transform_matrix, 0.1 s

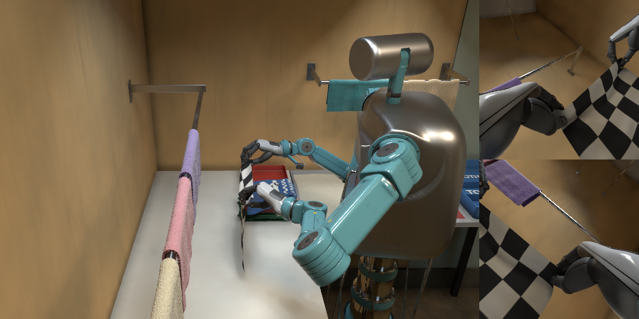R 481 -136 289, 73 30 -62, 57 23 79, 0, tips 15 44 123, 22 53 126, 5 52 124. L 425 121 290, 74 -27 -61, -58 20 -79, 0, tips 15 -44 122, 22 -54 125, 4 -52 123. Base. Camera 221 1208 986, 18 -88 -45, -98 -21 0
right matrix: -0.377 0.571 0.729 0.481 0.926 0.232 0.297 -0.136 0.000 0.787 -0.617 0.289; gripper: 0.000; thumb: 0.015 0.044 0.123; index: 0.022 0.053 0.126; middle: 0.005 0.052 0.124
left matrix: -0.336 -0.579 0.743 0.425 -0.942 0.205 -0.266 0.121 0.002 -0.789 -0.614 0.290; gripper: 0.000; thumb: 0.015 -0.044 0.122; index: 0.022 -0.054 0.125; middle: 0.004 -0.052 0.123
base: 0.000 0.000 0.000

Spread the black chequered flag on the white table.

right matrix: -0.385 0.576 0.721 0.486 0.923 0.238 0.302 -0.129 0.002 0.782 -0.623 0.290; thumb: 0.017 0.056 0.118; index: 0.020 0.043 0.121; middle: 0.005 0.048 0.122
left matrix: -0.332 -0.582 0.742 0.430 -0.943 0.202 -0.263 0.128 0.003 -0.788 -0.616 0.291; thumb: 0.017 -0.053 0.119; index: 0.020 -0.045 0.121; middle: 0.004 -0.050 0.122
